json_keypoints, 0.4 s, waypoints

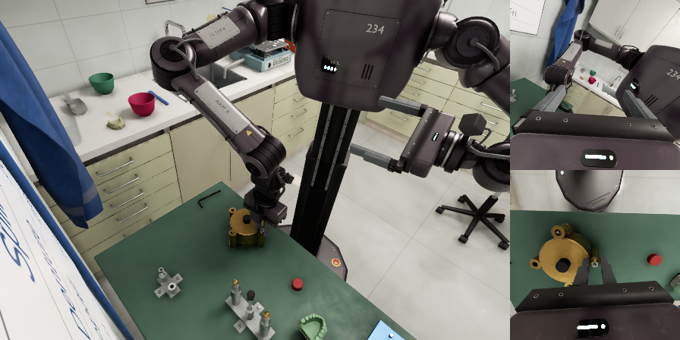R 376 -104 958, 0 0 -100, 30 95 0, 21. L 343 79 1339, -29 -95 -7, -87 23 44, 110. Camera 860 34 1631, -70 -25 -67, -37 93 4
{"right": {"points": [376.4, -103.9, 1077.9, 370.4, -123.9, 958.0, 382.5, -84.9, 957.8]}, "left": {"points": [377.5, 193.2, 1347.2, 286.2, 93.7, 1367.1, 399.3, 63.6, 1310.5]}}

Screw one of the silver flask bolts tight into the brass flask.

{"right": {"points": [376.7, -104.6, 1078.4, 388.4, -122.0, 958.5, 365.6, -88.2, 958.3]}, "left": {"points": [377.5, 193.0, 1347.4, 286.2, 93.5, 1367.2, 399.4, 63.4, 1310.7]}}
